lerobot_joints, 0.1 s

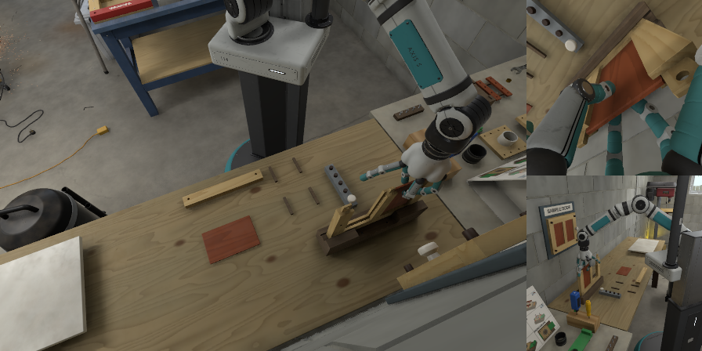R joints -64 48 76 -2 56 30, 350 583 238, 3 -1 -100, 82 58 2, 26, tips 0 -12 147, 111 -36 129, 15 21 147, -15 21 147, -111 -36 130. Torso joints 812. Base. Camera 805 416 906, -43 -26 -86, -41 91 -7
{"j1.pos": -64.2, "j2.pos": 48.3, "j3.pos": 75.6, "j4.pos": -2.4, "j5.pos": 55.8, "j6.pos": 30.3, "grip.pos": 17, "thumb_x.pos": 0.0, "thumb_y.pos": -11.5, "thumb_z.pos": 147.2, "index_x.pos": 111.2, "index_y.pos": -36.4, "index_z.pos": 129.5, "middle_x.pos": 15.5, "middle_y.pos": 21.2, "middle_z.pos": 146.9, "ring_x.pos": -15.1, "ring_y.pos": 21.1, "ring_z.pos": 147.1, "little_x.pos": -111.3, "little_y.pos": -36.1, "little_z.pos": 129.7, "t1.pos": 811.8, "forward.pos": 0.0, "left.pos": 0.0, "turn_left.pos": 0.0}

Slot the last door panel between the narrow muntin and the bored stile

{"j1.pos": -64.2, "j2.pos": 47.9, "j3.pos": 75.5, "j4.pos": -2.4, "j5.pos": 56.3, "j6.pos": 30.3, "grip.pos": 17, "thumb_x.pos": 0.0, "thumb_y.pos": -12.1, "thumb_z.pos": 147.4, "index_x.pos": 111.5, "index_y.pos": -36.6, "index_z.pos": 129.2, "middle_x.pos": 15.5, "middle_y.pos": 21.4, "middle_z.pos": 146.9, "ring_x.pos": -15.5, "ring_y.pos": 21.1, "ring_z.pos": 147.1, "little_x.pos": -111.4, "little_y.pos": -36.0, "little_z.pos": 129.6, "t1.pos": 811.8, "forward.pos": 0.0, "left.pos": 0.0, "turn_left.pos": 0.0}
